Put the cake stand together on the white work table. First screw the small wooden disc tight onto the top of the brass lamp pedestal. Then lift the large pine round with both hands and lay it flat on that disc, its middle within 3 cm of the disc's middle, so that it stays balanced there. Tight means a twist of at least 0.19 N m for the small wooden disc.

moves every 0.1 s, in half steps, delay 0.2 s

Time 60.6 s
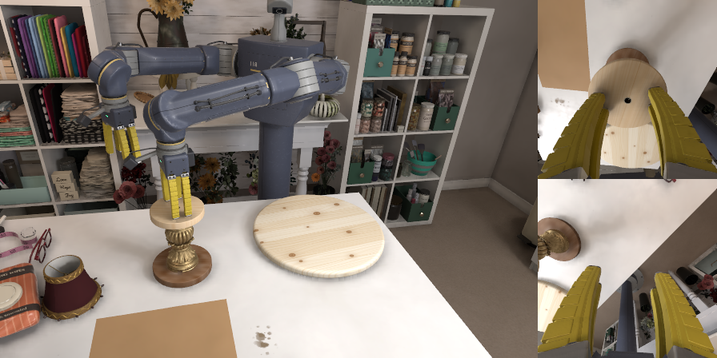C529 R399617489500600500428500570080e376568572 L446627444500600500456500590066e518559490

L500514502500596498500
L500514502500610498500
L500514500500612500500
L500514500500612500500
L502514500500614500500
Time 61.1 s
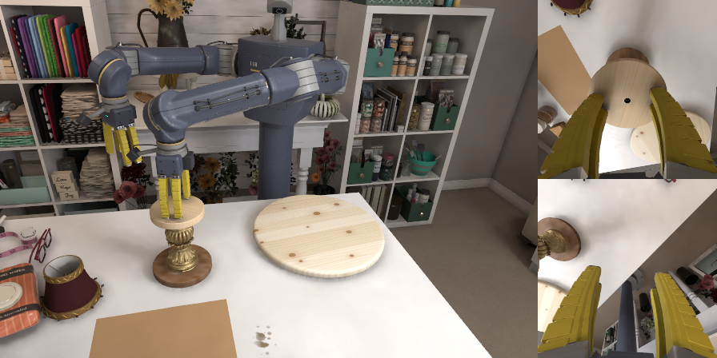C529 R399617489500600500428500570080e376568572 L446627444500600500501500600070e518559490

L500514502500614498500
L500514502500612500500
L500514502500612500500
L502512500500610500500
L502512500500610500500
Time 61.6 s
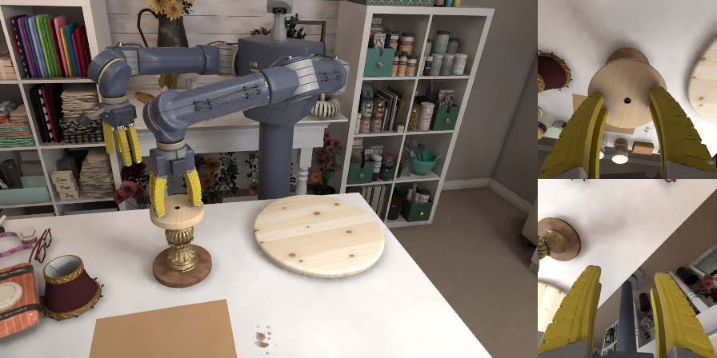C529 R399617489500600500428500570080e376568572 L446627444500600500585500553070e518559491

L502512500500612500500
L502512500500612500500
L500512500500612498500
L500512500500612498500
L502512500500612500500
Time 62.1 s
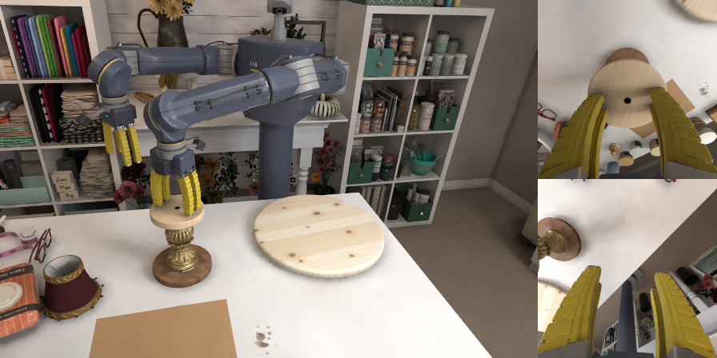C529 R399617489500600500428500570080e376568572 L446627444499600500586500450070e518558491

L502512500500610500500
L502512500500610500500
L500512500500612498500
L500512500500612498500
L500512500500612500500
